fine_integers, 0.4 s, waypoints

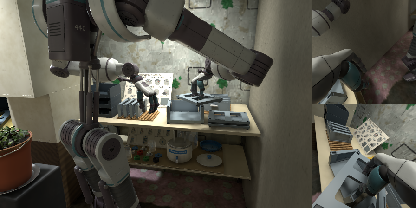R 707 -57 923, 1 -1 -100, 43 90 0, 26, tips 21 36 153, 30 82 154, 6 83 154. L 364 79 897, 0 -1 -100, -13 99 -1, 27, tips 21 -34 153, 30 -81 154, 6 -82 154. Base. Camera -501 -692 1253, 75 61 -27, 63 -78 -3
70741,-5718,92275,6875,30537,-104,2618,2144,3590,15274,2992,8234,15427,588,8262,15445,36362,7919,89749,-2056,31325,-220,2671,2115,-3441,15301,2968,-8126,15404,612,-8180,15450,0,0,0

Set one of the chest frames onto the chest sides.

70085,-1167,92322,-609,31406,-9,1136,2410,5979,14553,2965,6745,14963,662,7338,15135,36328,7927,89785,-2056,31326,-234,2693,2126,-3420,15303,2966,-8204,15409,616,-8208,15445,15,-3,1
